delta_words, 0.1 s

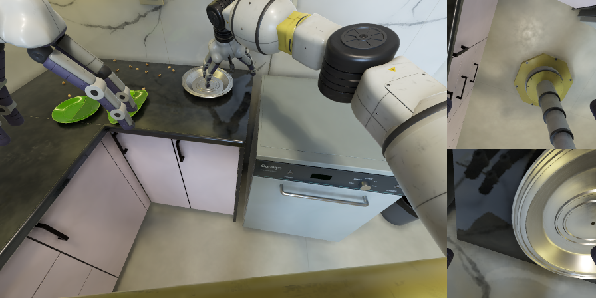R 26 503 941, 8 89 44, -97 18 -17, 202, tips 29 -117 235, 29 116 235, -29 116 235, -29 -116 235. L -320 272 321, 0 100 0, 98 0 19, 202, tips 29 117 235, 29 -117 235, -29 -117 235, -29 117 235. Camera 1427, 0 75 66, 100 0 0

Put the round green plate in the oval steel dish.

R right 1 down 1 near 8 tipnear 1t500500500i500500500m500500500r500500500 L right 0
